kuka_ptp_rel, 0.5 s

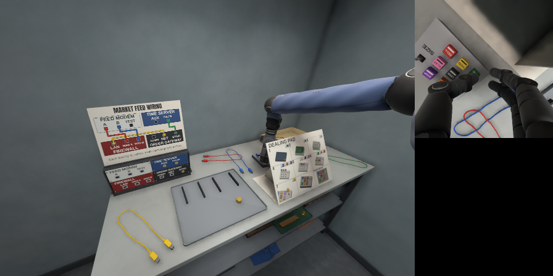R joints 114 28 -129 78 -69 28 -21, 910 -272 64, -4 2 -100, -93 37 5, 20, tips 0 -22 176, 15 21 179, -15 21 178. Torso joints 550. Base. Camera 148 6 595, 88 11 -46, 12 -99 0

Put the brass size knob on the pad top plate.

PTP_REL {A1 1.12, A2 -0.18, A3 -0.73, A4 0.32, A5 0.13, A6 0.89, A7 0.19}
GRIP(21.9)
SET_thumb({thumb_x 0.0, thumb_y 2.1, thumb_z -1.1})
